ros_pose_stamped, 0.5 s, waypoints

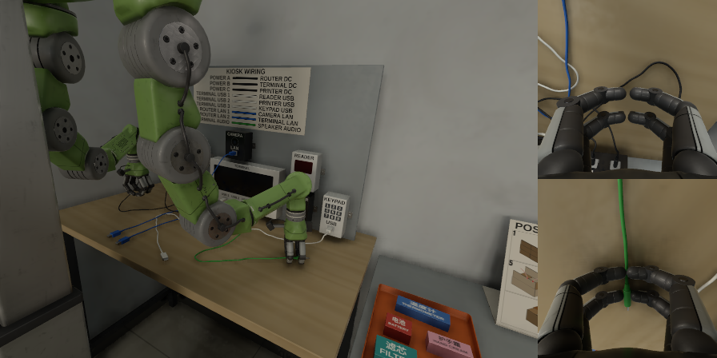R 464 -309 848, 3 -4 -100, 85 53 1, 0, tips 19 -8 131, 18 7 131, -18 12 130, -18 -13 131. L 423 398 923, 4 1 -100, -17 99 0, 3, tips 19 10 131, 18 -9 130, -18 -10 130, -18 9 131. Base. Camera -247 -581 1336, 85 46 -28, 49 -87 6
right_pose: {position: {x: 0.4642, y: -0.3087, z: 0.8483}, orientation: {x: 0.483, y: 0.875, z: -0.009, w: 0.024}}
right_gripper: {position: 0.0000}
right_thumb: {thumb_x: 0.0186, thumb_y: -0.0083, thumb_z: 0.1305}
right_index: {index_x: 0.0184, index_y: 0.0074, index_z: 0.1307}
right_middle: {middle_x: -0.0184, middle_y: 0.0118, middle_z: 0.1305}
right_ring: {ring_x: -0.0184, ring_y: -0.0130, ring_z: 0.1312}
left_pose: {position: {x: 0.4226, y: 0.3981, z: 0.9225}, orientation: {x: -0.086, y: 0.996, z: 0.002, w: 0.023}}
left_gripper: {position: 0.0034}
left_thumb: {thumb_x: 0.0187, thumb_y: 0.0099, thumb_z: 0.1306}
left_index: {index_x: 0.0184, index_y: -0.0095, index_z: 0.1303}
left_middle: {middle_x: -0.0184, middle_y: -0.0096, middle_z: 0.1304}
left_ring: {ring_x: -0.0184, ring_y: 0.0089, ring_z: 0.1308}
base: {forward: 0.0000, left: 0.0000, turn_left: 0.000}

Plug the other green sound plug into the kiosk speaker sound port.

right_pose: {position: {x: 0.4629, y: -0.3088, z: 0.8453}, orientation: {x: 0.477, y: 0.878, z: -0.009, w: 0.024}}
right_thumb: {thumb_x: 0.0186, thumb_y: 0.0116, thumb_z: 0.1147}
right_index: {index_x: 0.0184, index_y: -0.0222, index_z: 0.1050}
right_middle: {middle_x: -0.0184, middle_y: -0.0190, middle_z: 0.1055}
right_ring: {ring_x: -0.0184, ring_y: 0.0182, ring_z: 0.1056}
left_pose: {position: {x: 0.4228, y: 0.3977, z: 0.9226}, orientation: {x: -0.086, y: 0.996, z: 0.003, w: 0.023}}
left_gripper: {position: 0.0027}
left_thumb: {thumb_x: 0.0187, thumb_y: 0.0103, thumb_z: 0.1305}
left_index: {index_x: 0.0184, index_y: -0.0098, index_z: 0.1306}
left_middle: {middle_x: -0.0184, middle_y: -0.0091, middle_z: 0.1305}
left_ring: {ring_x: -0.0184, ring_y: 0.0094, ring_z: 0.1303}
